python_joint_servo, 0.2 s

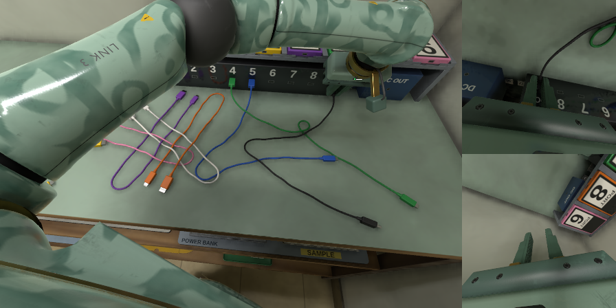R joints 135 23 -110 59 140 -112 103, 669 -230 1072, 21 -14 -97, 56 83 0, 26. L joints 107 -5 -100 55 100 -94 112, 673 -18 865, 41 15 -90, -34 94 0, 10. Torso joints 204. Base. Head 26 57. Camera 190 30 1222, 49 23 -84, 43 -90 0
right.servo_j([2.350, 0.393, -1.922, 1.036, 2.448, -1.955, 1.806])
right.gripper.move(0.026)
left.servo_j([1.861, -0.095, -1.750, 0.957, 1.751, -1.646, 1.955])
left.gripper.move(0.010)
torso.move(0.204)
base.move(0.000, 0.000, 0.000)
head.move(0.449, 1.000)

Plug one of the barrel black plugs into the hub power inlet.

right.servo_j([2.344, 0.388, -1.921, 1.024, 2.447, -1.956, 1.800])
left.servo_j([1.852, -0.106, -1.754, 0.916, 1.715, -1.623, 1.925])
left.gripper.move(0.005)
